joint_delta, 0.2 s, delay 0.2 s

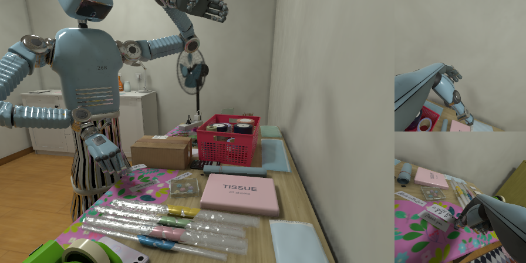R joints 45 46 -82 120 -3 -64 100, 434 -5 72, -5 23 -97, 98 18 -1, 0, tips 19 80 126, 18 95 127, 7 71 71, -10 65 58, -22 62 51. L joints 18 96 39 131 65 -98 128, 441 366 628, 77 -40 -50, -44 -89 4, 108, tips 16 -23 126, 25 -155 127, 7 -155 127, -11 -156 122, -28 -156 103. Torso joints 406. Camera 1232 -193 454, -81 52 -29, 54 84 -1

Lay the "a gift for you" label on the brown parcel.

R498500508516506511502500t499508497i501491497m500498497r500500500l501500500 L500500500500500499500500
